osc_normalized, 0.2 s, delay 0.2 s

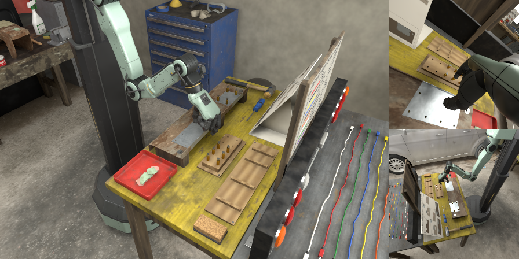R 532 136 932, -21 -4 -98, 95 22 -21, 45, tips 20 12 149, 20 100 150, 8 53 90, -13 48 80. Base. Camera 1221 -414 1628, -63 46 -63, 60 80 -1

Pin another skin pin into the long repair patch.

[0.066, 0.042, -0.002, 0.023, -0.105, 0.047, 0.35, 0.000, 0.019, 0.000, 0.000, -0.012, 0.000, 0.000, 0.000, -0.008, 0.000, 0.000, 0.000, 0.000, 0.000, 0.000]
